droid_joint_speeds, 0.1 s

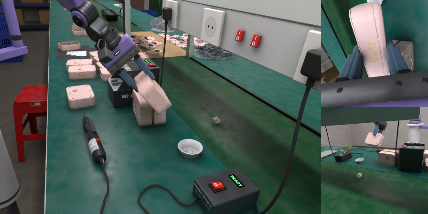R joints 63 -101 42 103 -132 6 43, 487 189 195, 54 32 -77, -62 -46 -63, 42. Camera 755 -351 441, -32 82 -47, 92 39 4

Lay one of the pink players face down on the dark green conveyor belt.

[-0.88, 0.83, 0.43, -0.25, -0.63, 0.63, 0.77, 0.60]
